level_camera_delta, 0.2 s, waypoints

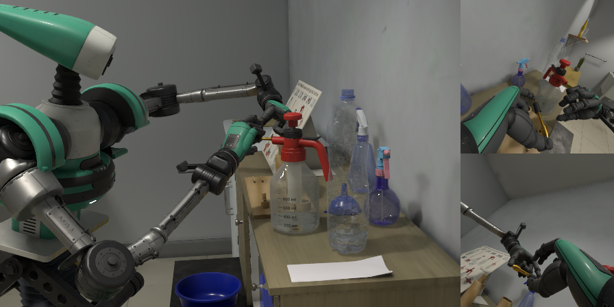R 48 280 1471, 55 24 80, 14 -97 20, 36, tips 15 21 125, 23 72 126, 6 72 125, -10 40 66, -21 39 60. L 90 287 1522, -45 61 -66, -83 0 56, 60, tips 15 3 124, 15 -99 125, 6 -45 63, -10 -43 56, -22 -42 51. Base. Camera 1331, -1 21 98, 100 5 0

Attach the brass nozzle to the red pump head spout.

R502500504499500499501t500500500i500500500m500500500r500500500l500500500 L500500500500500500485t500486501i500512502m500500500r500500500l500500500 B500500500
